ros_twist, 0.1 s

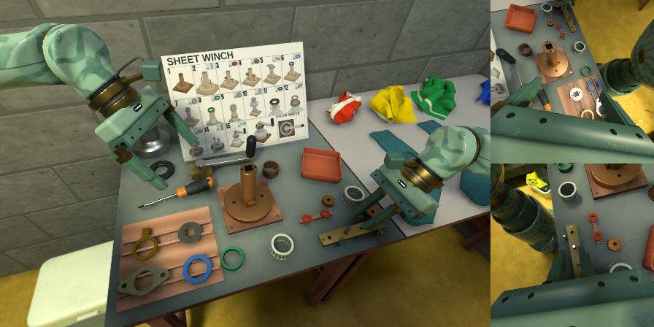R 471 -219 852, -22 53 -82, 92 38 0, 24. L 470 164 995, -9 -56 -82, -98 17 -1, 110. Base. Head 6 46. Camera 181 8 1293, 70 7 -72, 10 -100 0

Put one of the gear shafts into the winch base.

right_twist: {linear: {x: -0.004, y: 0.014, z: -0.013}, angular: {x: 0.00, y: 0.00, z: 0.00}}
right_gripper: {position: 0.024}
left_twist: {linear: {x: 0.000, y: 0.000, z: 0.000}, angular: {x: 0.00, y: 0.00, z: 0.00}}
left_gripper: {position: 0.110}
cmd_vel: {linear: {x: 0.000, y: 0.000}, angular: {z: 0.00}}
head: {pan: 0.00, tilt: 0.00}
